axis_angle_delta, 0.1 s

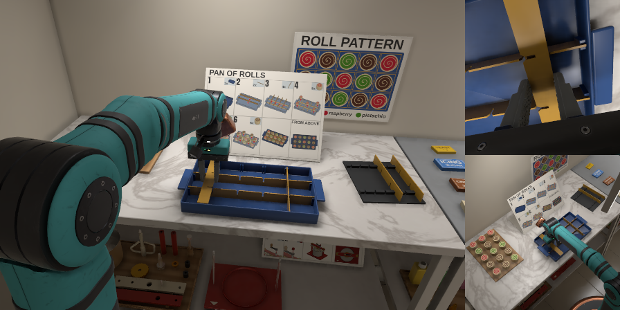R 625 -101 46, 0 0 -100, 4 100 0, 29. Base. Camera -149 -205 599, 85 4 -52, 6 -100 2

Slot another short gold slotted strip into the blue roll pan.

position: 0.0 0.0 0.0; gripper: 5.6
base: 0.0 0.0 0.0
